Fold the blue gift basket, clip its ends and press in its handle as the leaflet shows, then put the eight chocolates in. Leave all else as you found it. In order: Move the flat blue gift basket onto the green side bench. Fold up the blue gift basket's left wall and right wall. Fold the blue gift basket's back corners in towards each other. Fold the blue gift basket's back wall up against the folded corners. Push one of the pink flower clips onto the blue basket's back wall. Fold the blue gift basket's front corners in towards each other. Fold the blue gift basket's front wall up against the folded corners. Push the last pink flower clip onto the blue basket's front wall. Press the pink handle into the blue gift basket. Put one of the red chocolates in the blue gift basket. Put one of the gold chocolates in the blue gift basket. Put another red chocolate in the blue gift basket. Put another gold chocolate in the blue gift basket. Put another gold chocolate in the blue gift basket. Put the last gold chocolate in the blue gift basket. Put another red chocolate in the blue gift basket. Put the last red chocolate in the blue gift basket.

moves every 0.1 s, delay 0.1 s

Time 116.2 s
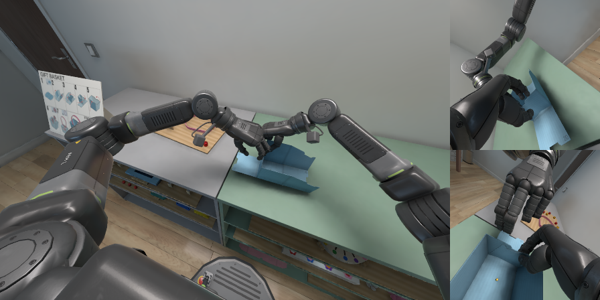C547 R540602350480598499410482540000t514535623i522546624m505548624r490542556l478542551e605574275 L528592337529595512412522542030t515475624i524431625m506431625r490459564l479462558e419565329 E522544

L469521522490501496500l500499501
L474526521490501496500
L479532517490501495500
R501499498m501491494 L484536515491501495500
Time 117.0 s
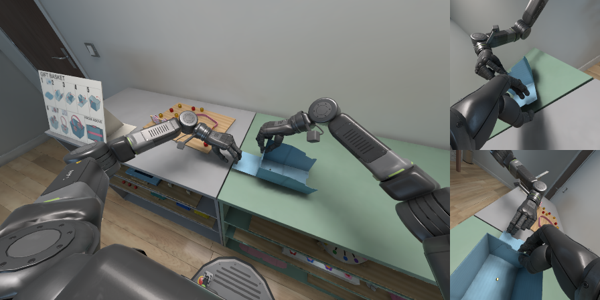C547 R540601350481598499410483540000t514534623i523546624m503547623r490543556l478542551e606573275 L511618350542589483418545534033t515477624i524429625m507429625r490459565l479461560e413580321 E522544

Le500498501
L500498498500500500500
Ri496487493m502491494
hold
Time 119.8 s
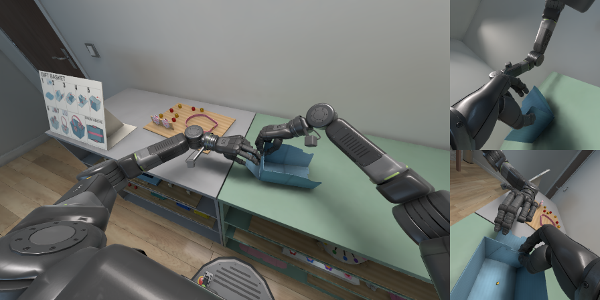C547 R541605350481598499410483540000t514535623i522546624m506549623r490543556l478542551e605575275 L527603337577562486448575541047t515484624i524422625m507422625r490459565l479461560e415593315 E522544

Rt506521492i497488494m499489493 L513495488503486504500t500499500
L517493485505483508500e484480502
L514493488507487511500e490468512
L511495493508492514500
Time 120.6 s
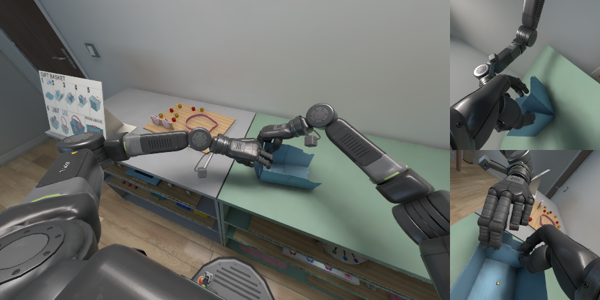C547 R541605350481598499410483540000t515535623i523546624m506549623r490543556l478542551e605575275 L534602333556581517420548536046t515483624i524422625m507422625r490459565l479461560e412572324 E522544

L504503499509493517500t502478495i499511498m499510497l501500497
L502503499508493516500t501482496i499508499r500500497
L501502500508493513500t501483495i499507499m500506499r500500497l501499498
Rt503511496i498494497m500494496 L500501500506495509500t500495499i500502500m500501500l501499498
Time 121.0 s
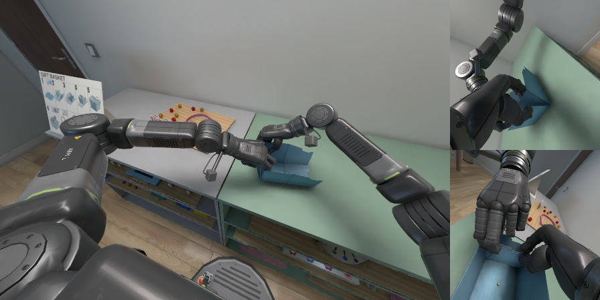C547 R541605350481598499410483540000t514535623i523546624m506549623r490543556l478542551e605575275 L534604333534589531408524532024t516469622i523430624m506430623r490459562l479461556e418562329 E522544

R500499498t500499500i500499500m500499500 L500500500503497504500i500505500m500504501r500500497l500500498
R502498500i500501500m500501500 Lt499500501i500503500m500503501l500500498
R504498504t500498500i500501500m500501500 Lt499501501i500503500r500499497l500500498
R506497508t500498500i501505501m500502500 Lt499502501i500501500m500501500l500499498
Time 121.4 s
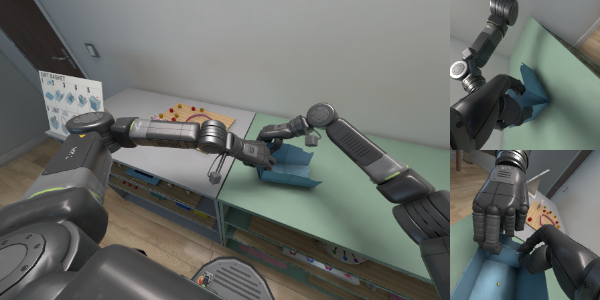C547 R541605350480598499410483540001t514533623i523547624m506550624r490543556l478542551e605575275 L534605334528589536406518530025t516471623i523431625m506431624r490459559l479460554e421562331 E522544

R507496512t500498500i500503500m500503500 Lt500501500i501500500l500499499
R506491512i501505500m500504500 Lt501502500i501499500m501500500r500500501l500500501
R504485509i501507500m499503500 Lr500500503l500501502
R502478504t500501500i501508499 L501499498501500500500t501496499i500501500m500501500r500500504l501501503
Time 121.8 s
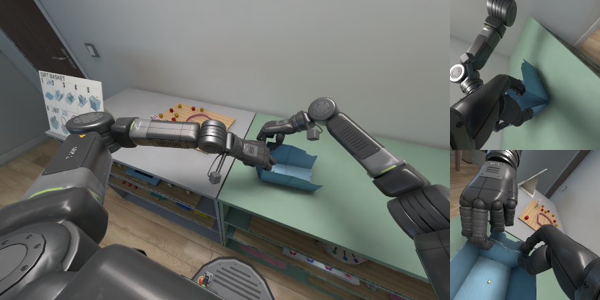C547 R543603355480598499410482540005t514530623i523549625m506553623r490543556l478542551e603574277 L534605334528589536406518530028t515474624i524431625m506431625r490459558l478459553e421562330 E522544

R501475501i500502499 L502498499502500500500t501491498i499505499m500504499r500500501l500500501
R500479499498498500500t501496500i500510500m501509501r500498503l500498504 L503498498503500501500t501489498m499505499r499499498l500499498
R500488500494495502500t501495501i500511501m501511501r500499503l500499503 L504498499503499501500i499505499m500505499
R500495501491493503500t501497501m501510501r500498506l501498506 L504498499t500495499i500505499m500504499r500499497
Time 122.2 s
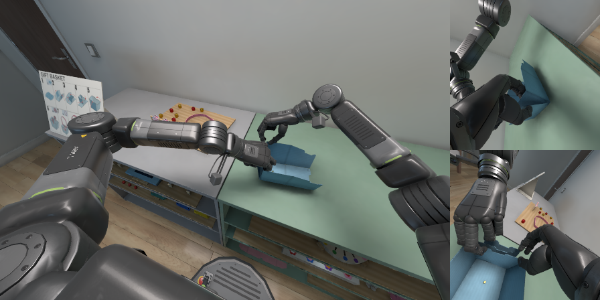C547 R544595356480598497409483539014t514529623i524558624m505558624r490542558l478541553e602569279 L535605334527588538406516530017t516466622i523434624m506434624r490458559l478459554e422562331 E522544

R499499501490492503500t500499501i500505501r500499504l501500503 L504498499502499500500t500496499i500505499m500504499r500499498l500499498
R499498500490492503500l500500503 L503498499503499500500t500496499i500505499m500504499r500499498
R499498500490492503500i500501500r500500502l500500502 L503498498503500501500
R499498499492493502500r500500502 L503498498503500501500t500498500i500502500m500502500
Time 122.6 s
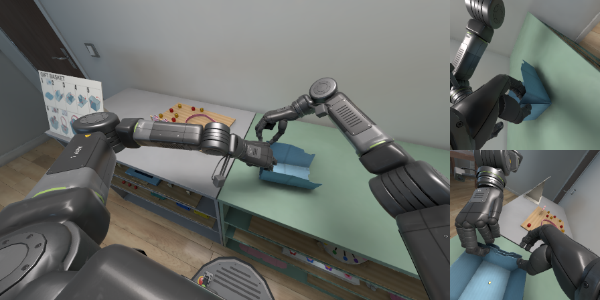C547 R543594356477595481406483531023t515527624i524566625m506566625r490541562l478540557e593565285 L536604334527587542406515529008t516462621i523439623m506439623r490457557l478458551e424563331 E522544

Rr500500502 L504498498503500501500t500498500
R501499498499499500500r500500502l500500501 L504498498503499500500i500502500m500501500
L504498498503499500500t499497500m500502500
L503498498i500503500
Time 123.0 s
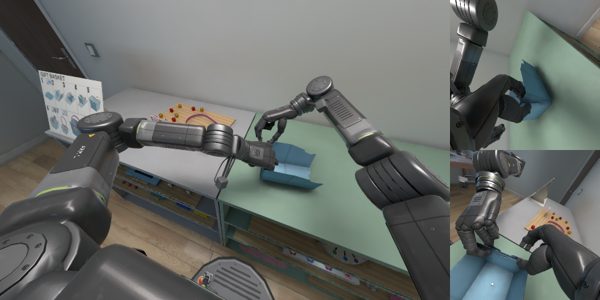C547 R543594356476594474405484527024t515527624i524566625m506566625r490541565l478540558e586562289 L537604334526585545405513529006t516461622i523441623m506440623r490457556l478458551e426563332 E522544

Rr500499501l501499501 Lt500497499m500502500
Lt500497499i500503500m500503500
Lt500496499
hold
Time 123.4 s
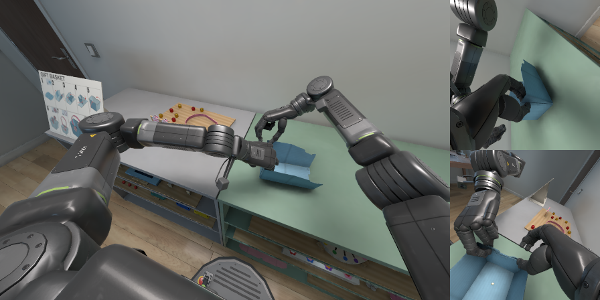C547 R543594356476594474405484527024t515527624i524566625m506566625r490540566l479539560e586562289 L538604334525585546405513529002t515459621i523443624m506442623r490457556l478458551e426563332 E522544

Lt500494498i499503499m500503498
R502501499500501501500 Lt501493498i499504499m499504498
R506504501501503502500 Lm499505498
R508508502502504502500 Lt501495499m500504499
R506512501501503501500 Lm500504499
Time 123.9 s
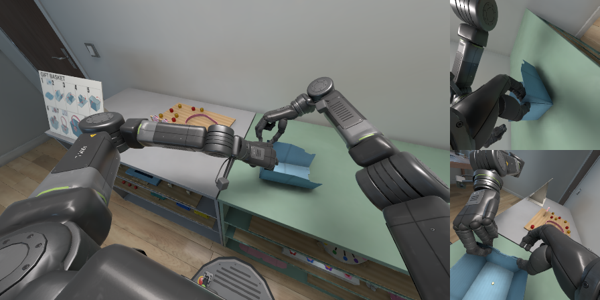C547 R543595356476594475406483528024t515527624i524566625m506566625r490540566l479539560e587563288 L538604334525585546405513529000t515458622i523444624m506443623r490457556l478458551e426563332 E522544

R502515499
R500514499
R500511498
R500505498
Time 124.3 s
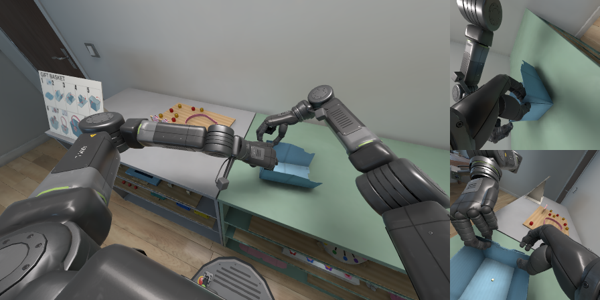C547 R545601357473593477407481531024t515527624i524566625m506566625r490540566l479539560e587566288 L538604334525585546405513529000t515459622i523444624m506444624r490457556l478458551e426563332 E522544

Lt500495499
hold
Rt500505500i500496500m500497500
Rm500496500
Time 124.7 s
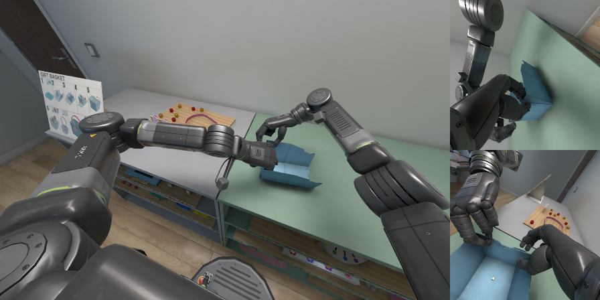C547 R545602357473594476407481531024t515527624i524566625m506566625r490540566l479539560e587567287 L538604334525585546405513529000t515459623i523444624m506444624r490457556l478458551e426563332 E522544

Rt500505500i500496500 Li500503500m500505498
Rt500505500i500496500m500496500
Rt500505500i500496500m500496500
Rt500505500i500496500m500496500
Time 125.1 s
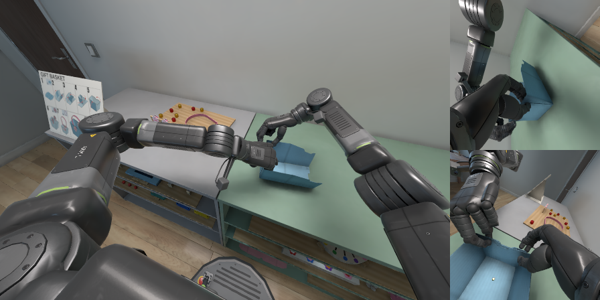C547 R545602357474594477407481531013t515533624i524561625m506561625r490540566l479539560e587567287 L538604334525585546405513529000t515459623i523445625m506444624r490457556l478458551e426563332 E522544

Rt500505500i500495500m500496500
Rt500505500i500495500m500496500 Lt501494498i499504499m499506498
Rt500505500i500495500m500496500
Rt500500499i499500500m500496500
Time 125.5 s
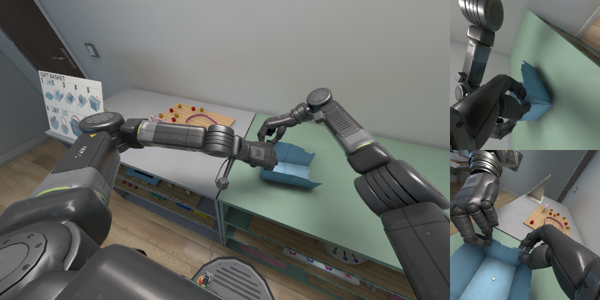C547 R545602357474594477407481531003t515538625i524556626m506557625r490540566l479539560e587567287 L538604334525585546405513529000t515459623i523445625m506444624r490457556l478458551e426563332 E522544

Rt501507498i499497499m500499499
Rt501514495i498494497m500496497r500500498l500500498
Rt502520492i498491496m500494496r500500497l501500497 Lt501493498m500506497
Rt502518493r500500497
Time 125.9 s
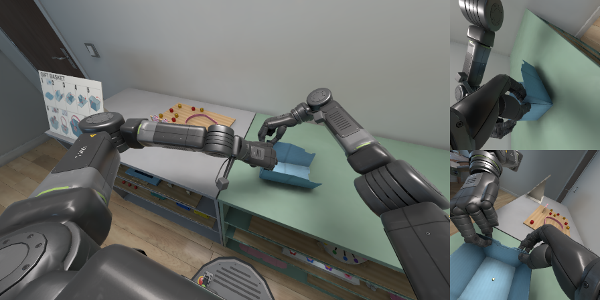C547 R545602357474594477407481531001t515540624i524556626m506556625r490540566l479539559e587567287 L538604334525585546405513529000t515459623i523446625m505445624r490457556l478458551e426563332 E522544

Rm499493497r500500497l501501497
Rt502516494r500500497
Rr500500497l500500498
Rr500500497l500500498
hold
Rr500501497l500501498 Lt500493498i500503499
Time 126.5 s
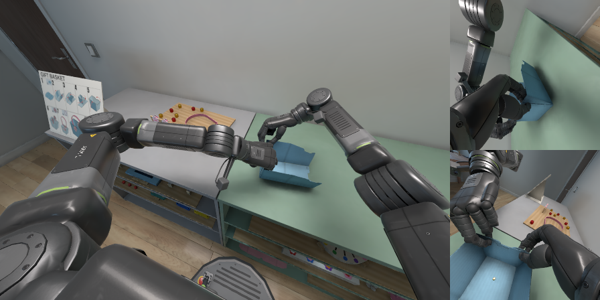C547 R545602357474594477407481531000t515541624i524556625m506555625r490540560l479540554e587567287 L538604334525585546405513529000t515459623i523446625m506445624r490457556l478458551e426563332 E522544

Lt500497499i500501500m500502499
Lt500501500i500499500m500499500
Rt501516494r499501499l500501499
Lt500502500i500498500m500498500
Lt500502500i500497500m500498500
Rr500501499l500501499 Lt500505500i500495500m500496500
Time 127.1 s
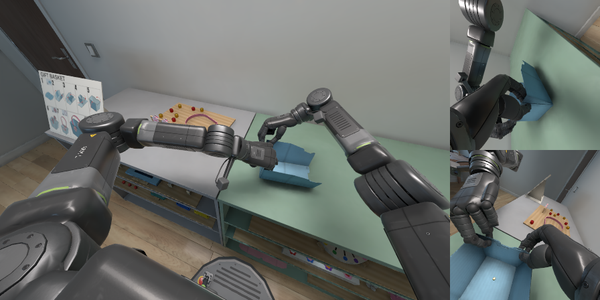C547 R545602357474594477407481531000t515541624i524555625m506555625r490541557l478541552e587567287 L538604334525585546405513529003t515461624i523444625m506443625r490457556l478458551e426563332 E522544

Lt500509500i500492500m500493500r500500503l500500503
Lm500493500r500502506l501502505
Lt500506501r500501504l500501503
Li501497501r500503504l501502505
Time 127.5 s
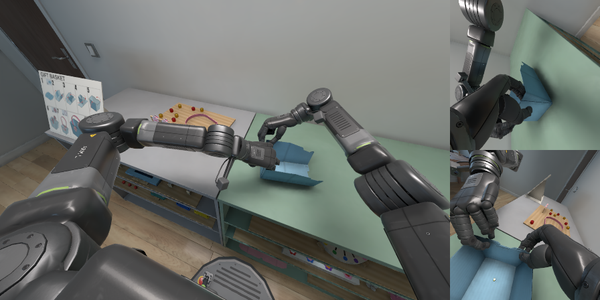C547 R545602357474594476407481531000t515541624i524555625m506556625r490542556l478542551e587567287 L538604334525585546405513529019t515469624i523436625m506436625r490458560l478460555e426563332 E522544

L500491495r500502504
L498482491
L496473488l500500502
L493471489501500501500t500501500m500499501r500499501
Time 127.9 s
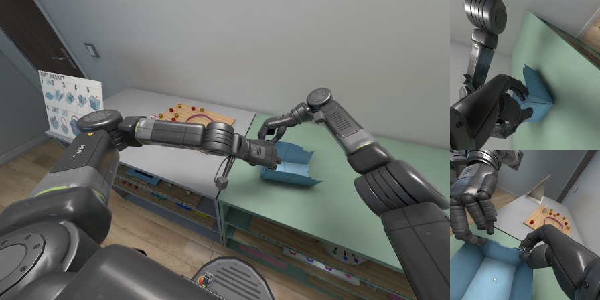C547 R545602357474594476407481531000t514541624i524555625m506556625r490542556l478542551e587567287 L537601332526585546405513529022t515471625i524434626m506434625r490461564l479461558e426562332 E522544

R500500497 L483473502500496501500t500504500i500497500m500496501r500499501
R499501495m500492496r500501500 L470477517499491501500
R498501494e508502496 L461484528498487501500
R497501494 L458489531498486501500e465490481
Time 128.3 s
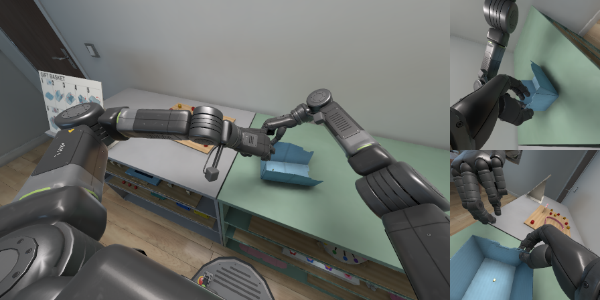C547 R545603356474594477407481531000t514541624i524555625m506556625r490542556l478542551e588568287 L528589335521585548403512521029t514475625i524431626m506431626r490460566l478461560e420556330 E522544

R498501493 L457494533498486501500e466492479
R499501493t501511496i499494498m500494497 L457495533498487501500
L457497532498487501500
L457496532499486501500
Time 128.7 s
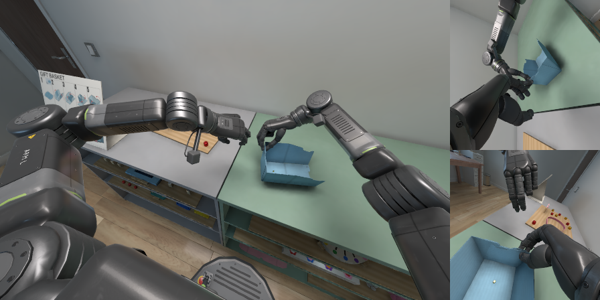C547 R544603354474594477407482531000t514541624i524555625m506556625r490543556l478542551e592569285 L511587349511587548401511503030t514475625i524431626m506431626r490460566l478461560e406552322 E522544

L457498533499486501500
L457498533498487501500
L457499532498487501500
L457499532498486501500
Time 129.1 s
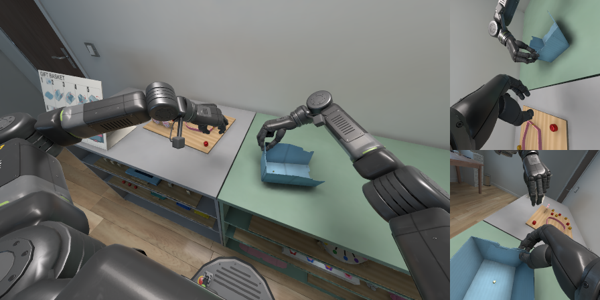C547 R544603354474594477407481531000t515541624i524555625m506556625r490543556l478542551e592569285 L493587363501588547402510484030t514475625i524431626m506431626r490460566l478461560e396552314 E522544

L457500532498486501500
L457500533498486500500
L457501533498486500500e493497491
L457502533498487500500e494498492
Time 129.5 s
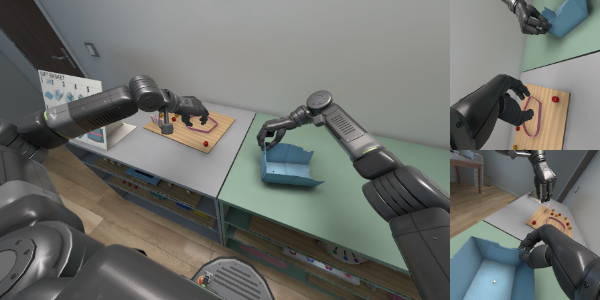C547 R544603354474594477407481531000t515541624i524555625m506556625r490543556l478542551e592569285 L475587377492590543407509465030t514475625i524431626m506431626r490460566l478461560e391552308 E522544

L457501532499487500500e496497495
L457503532499487500500
Rt502511496m499493496 L457502532499486500500
Rt502513496i498493498m499492496 L457503532498486500500
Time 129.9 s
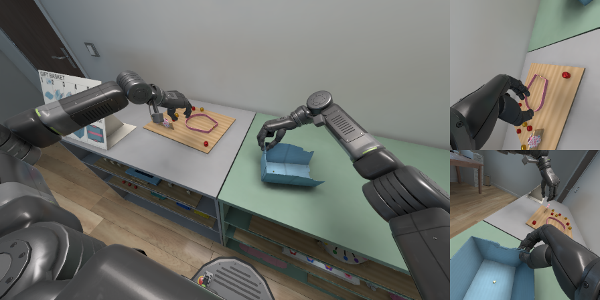C547 R544603354474594477407481531000t515541624i524555625m506556625r490543556l478542551e592569285 L457589391485591538415508448030t514475625i524431626m506431626r490460566l478461560e389552306 E522544

Rt502512496 L457504533498486500500
Rt501511496i499494498m500494497 L457505533498487500500
Rt501513495i499493497m500493497 L457506532499487500500
Rt501515495i498492497 L457507532499487500500
